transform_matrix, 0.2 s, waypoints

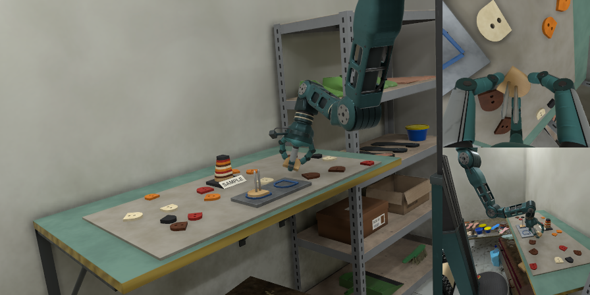R 506 -139 61, 48 -16 -87, 42 -82 38, 50, tips 0 -33 152, 28 16 152, -29 17 152. Base. Camera -428 905 409, 77 -61 -20, -64 -76 -11
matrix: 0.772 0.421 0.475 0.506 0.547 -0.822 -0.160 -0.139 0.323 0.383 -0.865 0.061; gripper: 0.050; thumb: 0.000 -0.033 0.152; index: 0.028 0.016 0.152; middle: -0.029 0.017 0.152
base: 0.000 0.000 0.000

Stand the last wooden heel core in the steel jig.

matrix: 0.573 0.586 0.573 0.499 0.783 -0.599 -0.171 -0.126 0.243 0.546 -0.801 0.063; gripper: 0.035; thumb: 0.000 -0.029 0.151; index: 0.021 0.012 0.150; middle: -0.022 0.012 0.150
base: 0.000 0.000 -0.001
